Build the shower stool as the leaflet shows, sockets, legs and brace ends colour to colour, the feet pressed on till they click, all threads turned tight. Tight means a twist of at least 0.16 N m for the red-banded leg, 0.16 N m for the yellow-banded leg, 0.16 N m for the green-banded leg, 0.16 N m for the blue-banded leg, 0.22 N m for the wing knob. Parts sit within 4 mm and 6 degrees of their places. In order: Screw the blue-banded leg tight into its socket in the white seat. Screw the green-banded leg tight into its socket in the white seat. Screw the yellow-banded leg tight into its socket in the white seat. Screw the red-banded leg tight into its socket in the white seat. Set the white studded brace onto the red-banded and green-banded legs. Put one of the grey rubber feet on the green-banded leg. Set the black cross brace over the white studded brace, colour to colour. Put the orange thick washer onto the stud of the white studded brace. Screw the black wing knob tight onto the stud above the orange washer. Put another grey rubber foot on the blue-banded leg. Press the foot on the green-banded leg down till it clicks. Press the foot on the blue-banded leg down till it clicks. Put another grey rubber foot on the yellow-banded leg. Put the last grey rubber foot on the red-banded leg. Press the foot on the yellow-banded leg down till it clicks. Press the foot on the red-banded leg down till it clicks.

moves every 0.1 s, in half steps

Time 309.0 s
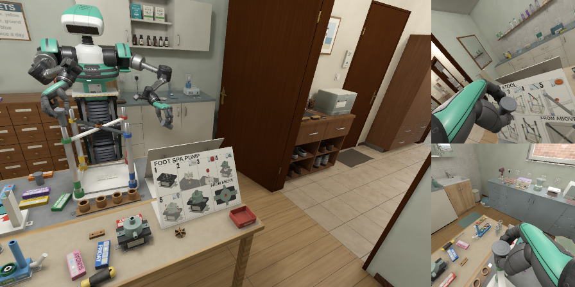C527 R350588455538586466428504430020t515527624i524562626m506563625r490543556l478542551e282565537 L440616531529590466420542543022t515473624i523437625m506436624r490458556l478458551e414570642

L455428434476486514500e487498446
R500500500 L452430433476486514500e484498441
L452434433477486516500t500483495r500499500e479498437
L453432430475484517500e475496435
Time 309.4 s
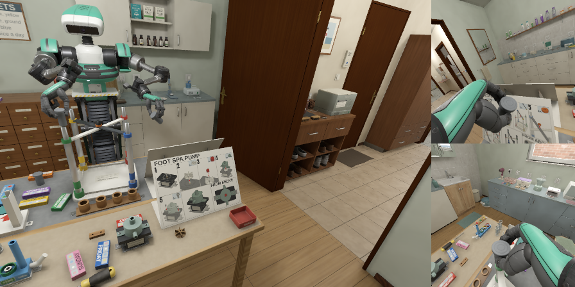C527 R350588455538586466428504430020t515528624i524562626m506563625r490543556l478542551e282565537 L431602517524586454412539527022t515473624i523437625m506436624r490458556l478458551e411569630

L453436430473484518500e471494435
L452442429473484521500
L454446432473486521500
L454456435471486522500
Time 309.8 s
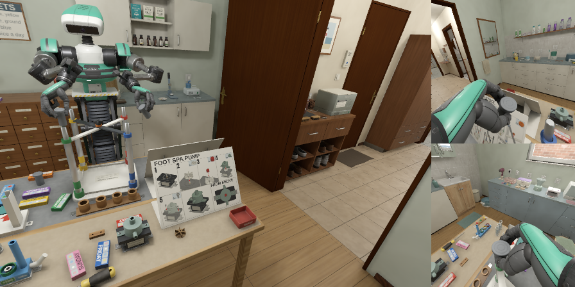C527 R350588455538586466428504430020t515528624i524562626m506563625r490543556l478542551e282565537 L421589502518579441405529510022t514473624i523437625m506436624r490457556l478458551e404568616

L457464440471486522500
L462470444472488523500
L466480450472488523500e466496460
L468490456472490523500
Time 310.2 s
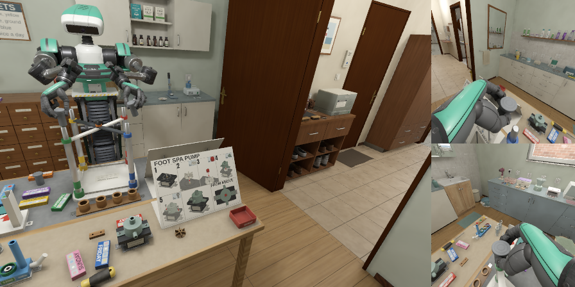C527 R350588455538586466428504430020t515528624i524562626m506563625r490543556l478542551e282565537 L413583489512568428401514497022t514473624i523437625m506436624r490457556l478458551e396568606

L474504465473492521500
L482516473478494517500
L490524485486496512500
L497524495
